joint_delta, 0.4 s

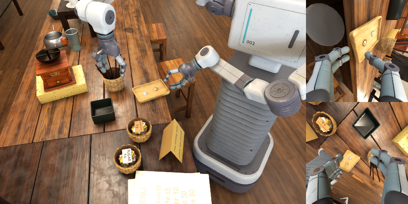R joints -26 119 24 84 -65 80 -91, 546 -476 1030, 0 0 -100, 13 -99 0, 66, tips 0 -43 146, 12 40 147, -12 40 147. L joints 69 -18 -116 96 8 -69 -92, 294 -362 834, 48 -59 -64, 41 -50 76, 36, tips 0 28 145, 12 -26 147, -12 -26 147. Torso joints 233. Camera 1017 95 1592, -54 -43 -72, -59 81 -4

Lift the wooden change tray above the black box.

R491498509498497502415501t500500500i500500500m500500500 L440497503434458536471498t500498500i500502500m500502500
